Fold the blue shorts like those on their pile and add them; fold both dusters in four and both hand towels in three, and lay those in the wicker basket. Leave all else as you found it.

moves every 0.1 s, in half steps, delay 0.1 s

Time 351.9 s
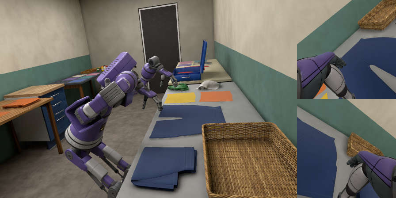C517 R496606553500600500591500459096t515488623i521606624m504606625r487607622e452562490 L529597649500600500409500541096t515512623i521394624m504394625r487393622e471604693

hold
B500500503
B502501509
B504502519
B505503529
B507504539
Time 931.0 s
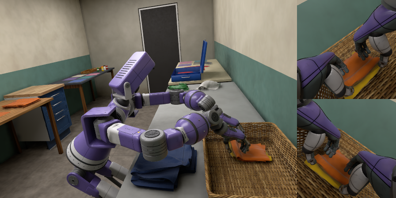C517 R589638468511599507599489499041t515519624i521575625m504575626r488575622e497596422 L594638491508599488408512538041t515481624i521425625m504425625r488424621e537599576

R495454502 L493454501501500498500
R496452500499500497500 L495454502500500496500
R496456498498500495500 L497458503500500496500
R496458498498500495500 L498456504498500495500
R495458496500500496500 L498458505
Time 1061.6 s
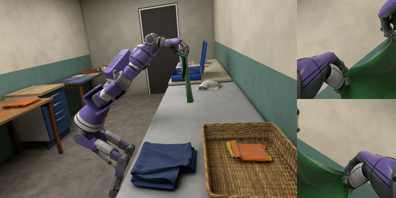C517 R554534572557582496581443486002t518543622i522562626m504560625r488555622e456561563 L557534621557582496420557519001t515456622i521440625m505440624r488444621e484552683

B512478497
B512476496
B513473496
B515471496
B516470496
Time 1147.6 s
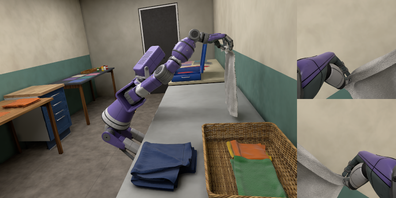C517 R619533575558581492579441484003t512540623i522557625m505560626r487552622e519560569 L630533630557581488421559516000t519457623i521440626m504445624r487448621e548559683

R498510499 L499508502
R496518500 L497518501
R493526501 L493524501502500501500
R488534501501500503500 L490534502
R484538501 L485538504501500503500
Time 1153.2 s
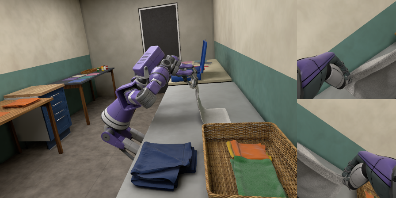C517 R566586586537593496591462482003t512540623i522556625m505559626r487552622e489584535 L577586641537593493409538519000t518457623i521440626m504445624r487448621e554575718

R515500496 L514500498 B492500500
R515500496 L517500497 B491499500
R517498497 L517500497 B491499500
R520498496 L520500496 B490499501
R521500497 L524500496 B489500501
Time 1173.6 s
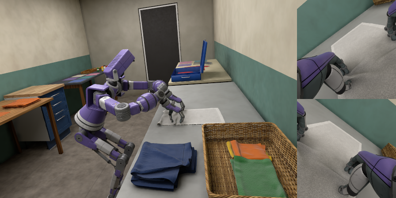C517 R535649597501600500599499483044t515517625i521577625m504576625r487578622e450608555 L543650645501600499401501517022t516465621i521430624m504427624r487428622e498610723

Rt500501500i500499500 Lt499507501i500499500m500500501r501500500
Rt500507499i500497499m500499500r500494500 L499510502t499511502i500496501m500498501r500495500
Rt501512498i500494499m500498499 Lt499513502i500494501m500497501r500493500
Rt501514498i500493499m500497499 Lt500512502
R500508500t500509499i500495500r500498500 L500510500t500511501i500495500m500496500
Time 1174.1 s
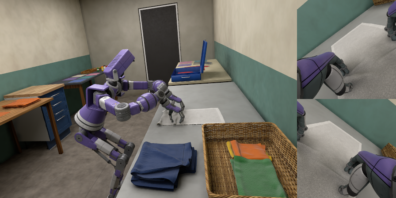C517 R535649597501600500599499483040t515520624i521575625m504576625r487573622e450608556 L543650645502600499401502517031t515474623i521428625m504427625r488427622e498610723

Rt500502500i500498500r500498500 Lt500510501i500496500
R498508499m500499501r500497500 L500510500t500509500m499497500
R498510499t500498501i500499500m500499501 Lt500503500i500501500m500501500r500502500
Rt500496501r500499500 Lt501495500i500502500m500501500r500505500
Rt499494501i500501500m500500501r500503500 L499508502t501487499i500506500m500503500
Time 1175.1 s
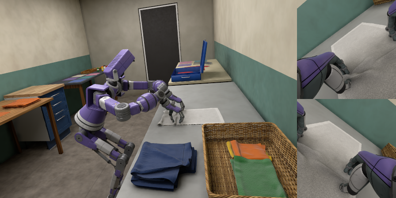C517 R535649597501600500599499483033t515524624i521571625m504572625r487571622e450608555 L543650645501600499401501517014t517461620i521434624m504430624r487430622e498610723

Rt500507499i500497500 L498508499t499506503i500500501r500504500
Rt500501500i500499500m500499500 Lr500503500
Rt500500501i500498500m500499501r500498500 L500510500t499504502
Rt500502500i500497500 Lt499505501i500499500r500499500
Rt500501500 Lt499508502i500497501m500499501r500497500
Rm500499500r500498500 Lt499510502i500496501r500495500
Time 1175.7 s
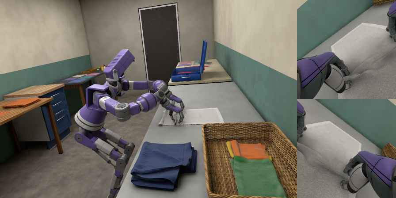C517 R535650597501600500599499483022t516532623i521569625m504570625r487566622e450608555 L543650645501600499401502517017t516465623i521435624m504432624r488435622e498610723

Rt500499501i500499500 Lt499510502
Rt499498501 Lt500510501i500496501m500498501
Rt500499501i500499500 Lt500508501i500498501m500500501r500501500
Rt500502499i500497499m500498500r500499500 L498510499i500499501m500501501r500502500
Rt500504499i500496499 Lt500501501i500501500m500502500r500503500
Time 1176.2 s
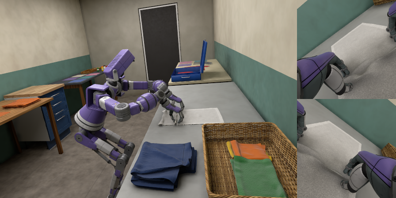C517 R535649597501600500599499483021t516532623i521568625m504569624r487564622e450608555 L543650645501600499401501517026t515473624i521432625m504432625r487431622e498610723

Rt501511496i499492498m500496499 L500510500t500497500i500502500m500501500r500506500
R500510500t501515495i499490498m500495499 Lt501488497i500507498m500503498
R500510500 Lt502480494i500511497m500505498r500504500
Ri500494499m500497500r500499500 Lt502481494i500511497m500506498r500502500
Rt500507498i500493498m500497500r500498500 Lr500502500
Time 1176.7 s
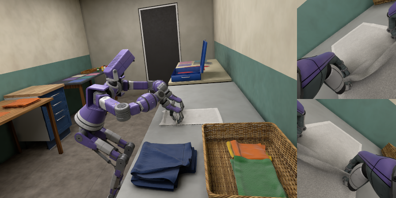C517 R535650597501600500599499483005t516543620i520562624m504564623r487563621e450609555 L543650645501600499401501517010t516462621i521439624m504437623r488438622e498610723

R498510499t500508498 Li499508498m500503500
Ri500492498m500497500r500498500 Lt501490497m500503500r500502500
Rt501509497r500498500 Li499508498m500504500
Ri500491498m500497500r500498500 L499510502t501489496i500509497r500502500
Rt501510496i500490497r500498500 Lt501488496i500510497m500504499r500502500
Rm500497499 Lr500502500
Rr500498500
Lm501504499r500501500
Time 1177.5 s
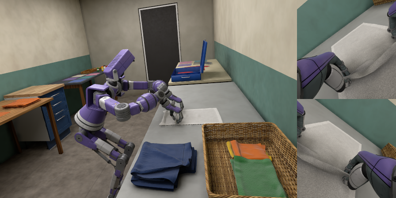C517 R535650597501600500599499483002t517543621i521561624m504559623r487558621e449609555 L543650645502600499401502517006t516460622i521439624m504439624r488443622e498610723

Ri499490497 Lt501488495i500511497
R499510502t500511496
Rm500498500 Lm500505499r500501500
hold
Ri500489497m500497500 Lt501487495
Rt501511495m500497499r500499500 Lt501486495i499511496r500501500
R500510500t501512495 L498510499
Ri500488496m500497499 Lm500505498
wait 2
R500504500r500499500 L500504500
R500498500 L500498500
R500492500 L500492500
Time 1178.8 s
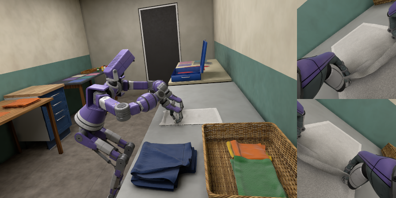C517 R535649597501600500599500483001t517543622i521561625m504558624r487556621e450608555 L543650645501600499401501517005t516460622i521440625m504440624r488444622e498610723

R499486502m500497499 L498488499
R499484502 L498484499
R500484500 L500484500
R500484500t500513495 L500484500
R500486500 L500486500
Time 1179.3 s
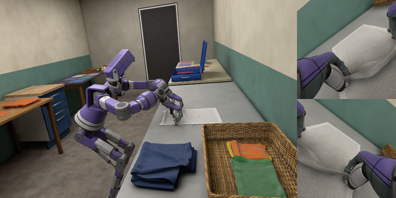C517 R535645597500600500599500483000t517544622i521560625m504557624r487556621e450607556 L543646645501600500401501517005t516460622i521440625m504441624r488444622e499608723

R500486500 L500484500
R500486500i499488496 L500484500
R502484501r500499500 L502486501
R502484501499500497500m501497499 L502486501499500497500
R503476499 L502476501
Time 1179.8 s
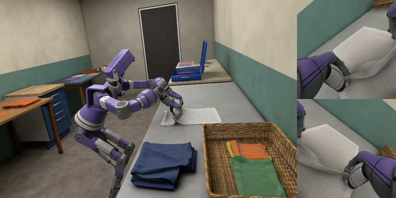C517 R535642597501600500599500483000t517544622i521560625m504558624r487555621e450605556 L543642645501600499401501517005t516460622i521440625m504441624r488444622e499607723

R503464499500500496500 L503464499500500496500
R505450498499498493500 L503450497501500494500
R505442498497498492500 L505440498499500493500e503466499
R505436498497500492500 L504434500499500493500
R507434499499500493500 L506434501500500491500
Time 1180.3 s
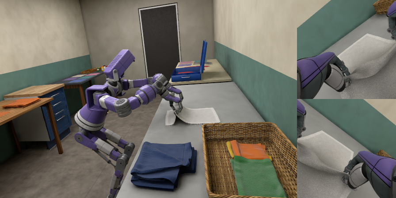C517 R536629597506600499598493484000t517544622i521561625m504558624r487555621e451600556 L544629645507600499402507517005t516460622i521440625m504441624r488444622e499600722

R510432498500498491500 L507432499500500491500
R510434498498498490500 L507434499499500493500
R508434497498500490500 L508434497500502491500
R508436497498500490500 L506434496499502488500i499512496e498464495
R509434495498500490500 L507434494499500488500e497462492
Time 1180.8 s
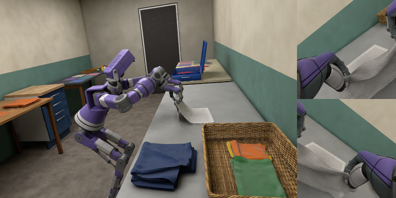C517 R539613596514599498598486484000t517544622i521561625m504558624r487555621e452595557 L546613645514599498403514518005t516460622i521440625m504441624r488444622e499593720

R511432494499500488500 L507434494499500488500r500501500e497462488
R510434492501500489500i499487496 L508434493499502488500t501486495
R510438492499500488500 L506436492499502488500
R511434490499500488500 L507432490499500488500m500505498
R511436490499500488500t500513494m500496498 L507436490501500489500
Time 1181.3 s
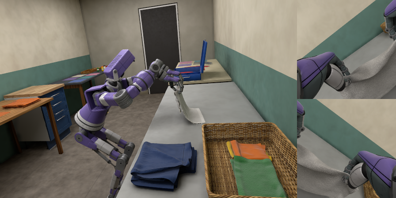C517 R542595594524597497596476485000t517544622i521560626m504558624r487555621e453588558 L548595643524597497405524518004t516459622i521439625m504440625r488445622e499584718

R510434487499500488500 L508434488499502488500i499513496m501506498
R509436489499500488500 L506436487499502488500m501506498
R512432488499502488500 L508434488499502488500r500501500
R512434488499502488500 L506434487499500488500t501486494i500514495e488462483
R510436487499500488500 L508434488499500488500m500506497
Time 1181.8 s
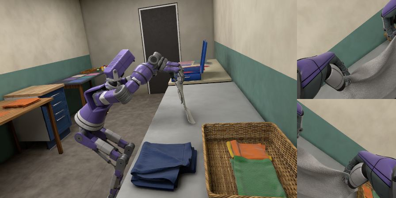C517 R545577591533594496593467484000t517544622i521560626m504558624r487555621e454582560 L551578640533594496408533519004t516459622i520440626m504441625r488446622e497576712

R508436486499500488500 L506436487501500489500
R508434486501500489500 L506436487501500489500
R510436487501498487500 L504436486500500487500
R510438487500498487500 L506436487500500487500
R509436484499500488500 L505436485500500487500
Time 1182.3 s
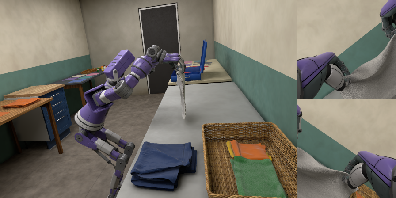C517 R548559588544590496589456485000t517544622i521561626m504558624r487555621e455574564 L553559636544590496412544519004t516459622i521440626m504441625r488446622e492565705

R509434484499500488500 L506436483501500487500
R510436483500500487500 L506434483500500487500
R508440482500500487500 L504438482499500488500e474464470
R507442484499500488500 L503442484501500489500
R508450486500500491500 L502450486501500489500
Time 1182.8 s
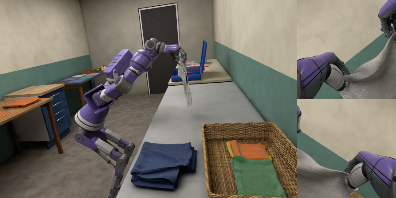C517 R551542583553585496584447486000t517545622i521561626m504558624r487555621e455567569 L555542631553585497417552519003t516458622i521439626m504440625r488446622e486557696

R507456490500498491500 L503458488500500491500
R504472491 L503472493
R502482495500500496500 L502482495500500496500
hold
hold
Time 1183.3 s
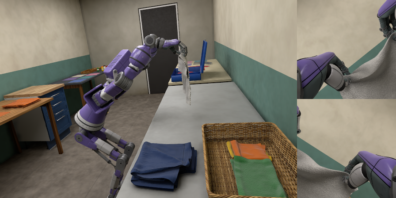C517 R552535581557582496581443486000t517545622i521561626m504558624r487555621e456564572 L555535630557582497419556519003t516458622i521439626m504440625r488446622e483554691

R500500500
hold
hold
hold
hold
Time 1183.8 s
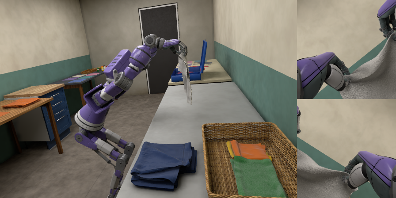C517 R552535581557582496581443486000t517545622i521561626m504558624r487555621e456564572 L555535630557582497420556519003t516458622i521439626m504440625r488446622e483554692

hold
hold
hold
hold
hold
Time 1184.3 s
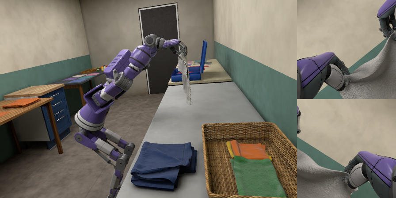C517 R552535581557582496581443486000t517545622i521561626m504558624r487555621e456564572 L555535630557582497420556519003t516458622i521439626m504440625r488446622e483554692

hold
hold
hold
hold
hold
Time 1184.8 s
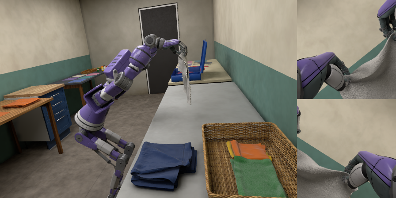C517 R552535581557582496581443486000t517545622i521561626m504558624r487555621e456564572 L555535630557582497420556519003t516458622i521439626m504440625r488446622e483554692

hold
hold
hold
hold
hold
hold
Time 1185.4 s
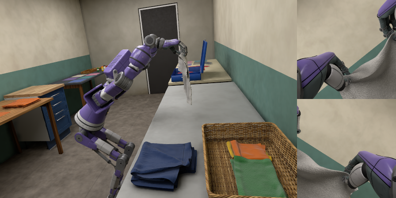C517 R552535581557582496581443486000t517545622i521561626m504558624r487555621e456564572 L555535630557582497420556519003t516458622i521439626m504440625r488446622e483554692

hold
hold
hold
hold
hold
B501498500
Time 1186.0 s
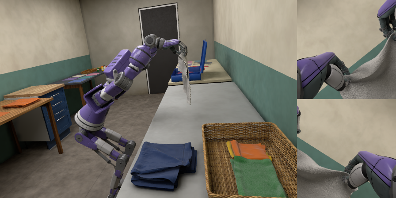C517 R552535581557582496581443486000t517545622i521561626m504558624r487555621e456564572 L555535630557582497420556519003t516458622i521439626m504440625r488446622e483554692

B502496499
B504493499
B505490499
B506488499
B507486498
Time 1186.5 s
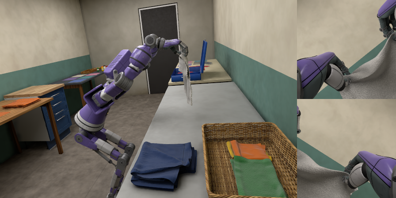C517 R553535577557582496581443486000t517545622i521561626m504558624r487555621e456564569 L556535626557582497420556519003t516458622i521439626m504440625r488446622e484554689

B508483497
B510481497
B511479497
B512477497
B513474496
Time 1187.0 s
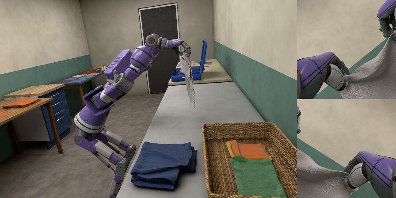C517 R555535565557582495581443485000t517545622i521561626m504558624r487555621e458564558 L559535613557582496420556520003t516458622i521439626m504440625r488446622e487554678

B514472496
B515471496
B515469496
B516468495
B517466495
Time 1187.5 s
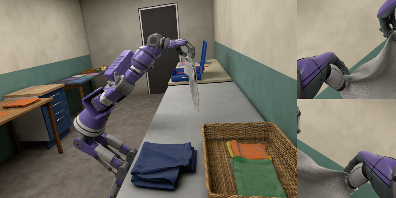C517 R558535546557582494581443484000t517545622i521561626m504558624r487555621e460564541 L562535595557582495420556521003t516458622i521439626m504440625r488446622e491554660

B518464495
B519463495
B519462495
B520461495
B520460494
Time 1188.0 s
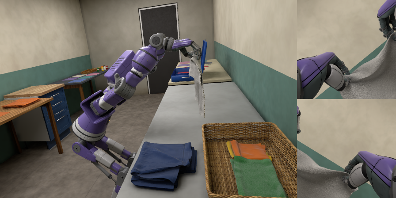C517 R561535523556582493580443482000t517545622i521561626m504558624r487555621e463564520 L566535571557582494421556523003t516458622i521439626m504440625r488446622e496554638

B520460494
B521459494
B521458494
B521459494
B521458494
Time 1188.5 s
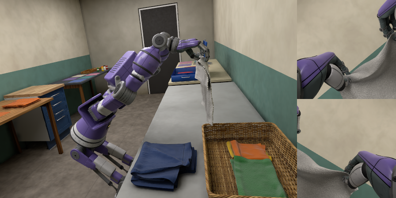C517 R564535495556582492580443481000t517545622i521561626m504558624r487555621e466564495 L570535543556582493421556525003t516458622i521439626m504440625r488446622e501554613

B521458494
B521458494
B520459494
B520459495
B520460495
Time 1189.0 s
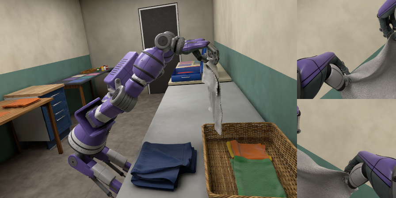C517 R566535465556582491580443479000t517545622i521561626m504558624r487555621e469564465 L574535513556582492422556526003t517458622i521439626m504440625r488446622e507554581

B520461494
B520461494
B519462495
B518464495
B517466495
